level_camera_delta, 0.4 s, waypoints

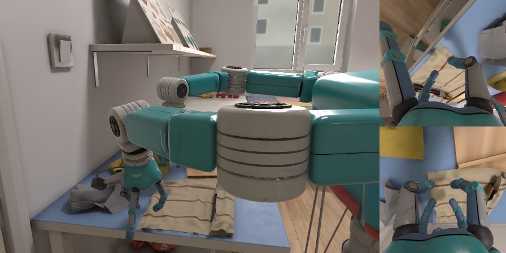R -49 294 745, -1 100 0, 57 0 -82, 44, tips 0 -29 123, 29 0 123, 0 28 123, -28 0 123. L -98 320 537, 5 97 22, -98 1 18, 29, tips 0 21 123, 96 0 109, 0 -21 123, -96 0 108. Base. Camera 371, 0 24 97, 100 0 0

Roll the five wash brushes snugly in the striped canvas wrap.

R482554500t500500500i500500500m500500500r500500500 L503532499498500502501t500501500i499500500m500500500r500500500 B500500500
